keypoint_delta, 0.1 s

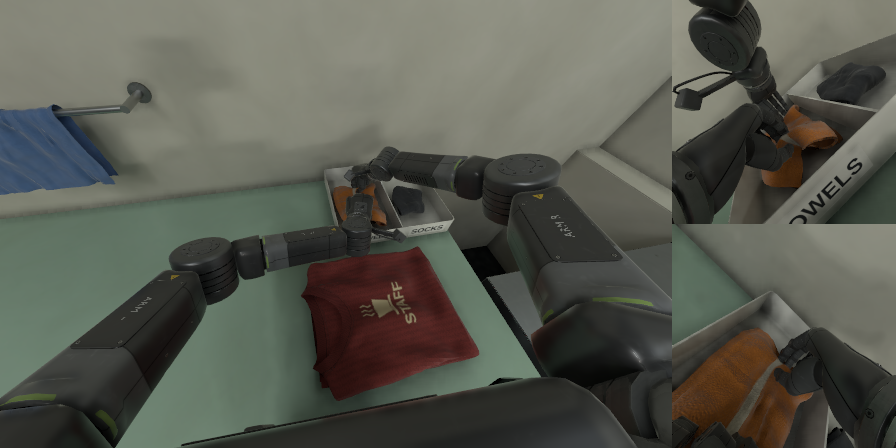R 83 555 612, -2 100 6, -36 -7 93, 7, tips 18 40 122, 22 62 125, 4 62 125, -13 57 122, -27 58 109. L 92 537 481, 7 88 48, -14 48 -87, 7, tips 18 -41 122, 22 -64 126, 4 -61 126, -13 -57 122, -28 -57 110. Base. Head -9 49. Camera 582, 0 78 63, 100 0 0

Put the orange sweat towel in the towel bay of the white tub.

R500491499499499505504500492t501521490i499483494m501491496r501498500l500500500 L501490501501496506499502495t501479490i499519493m500509496r500501499l500500500
